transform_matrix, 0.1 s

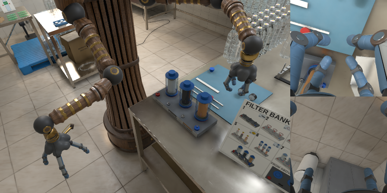R 624 -553 -7, 0 0 -100, 99 -17 0, 195, tips 0 -110 179, 109 0 179, 0 109 179, -109 0 179. L 789 422 182, -9 10 -99, 33 94 6, 52, tips 0 36 179, 35 -1 178, 0 -35 179, -36 0 179. Base. Camera 1322 -324 924, -68 26 -69, 43 90 -8
right matrix: 0.172 0.985 0.004 0.624 0.985 -0.172 0.000 -0.553 0.001 0.004 -1.000 -0.007; gripper: 0.195; thumb: 0.000 -0.110 0.179; index: 0.109 0.000 0.179; middle: 0.000 0.109 0.179; ring: -0.109 0.000 0.179
left matrix: -0.940 0.330 -0.089 0.789 0.322 0.942 0.099 0.422 0.117 0.064 -0.991 0.182; gripper: 0.052; thumb: 0.000 0.036 0.179; index: 0.035 -0.001 0.178; middle: 0.000 -0.035 0.179; ring: -0.036 0.000 0.179
base: 0.000 0.000 0.000

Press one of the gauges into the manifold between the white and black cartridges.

right matrix: 0.172 0.985 0.003 0.625 0.985 -0.172 0.001 -0.553 0.001 0.003 -1.000 -0.007
left matrix: -0.980 0.161 -0.114 0.794 0.148 0.982 0.118 0.478 0.131 0.099 -0.986 0.158; gripper: 0.051; thumb: 0.000 0.035 0.179; index: 0.036 -0.001 0.179; ring: -0.036 0.001 0.179
